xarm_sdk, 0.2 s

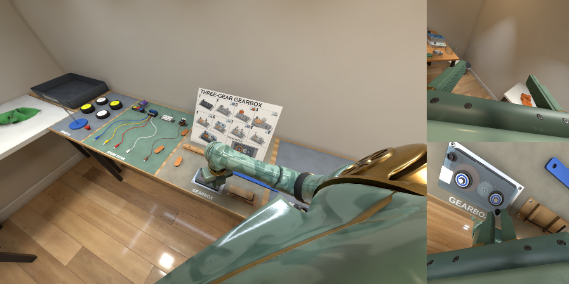R 332 -195 61, 0 1 -100, -19 -98 -1, 12. L 222 635 610, 32 95 -7, 91 -28 29, 110. Base. Head -31 48. Camera 106 -41 640, 57 -34 -75, -52 -85 0
right.set_servo_cartesian([331.6, -195.2, 61.0, -179.4, 0.3, -11.2])
right.set_gripper_position(94)
left.set_servo_cartesian([221.8, 634.5, 609.7, 103.7, -72.7, 148.4])
left.set_gripper_position(850)
base.move(0.0, 0.0, 0.0)
head.move(-31.3, 48.5)

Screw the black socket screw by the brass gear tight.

right.set_servo_cartesian([330.4, -197.5, 60.5, -179.2, 0.3, 15.2])
left.set_servo_cartesian([221.6, 634.4, 609.7, 103.7, -72.7, 148.4])
base.move(0.1, 0.1, 0.0)
head.move(-31.2, 48.4)
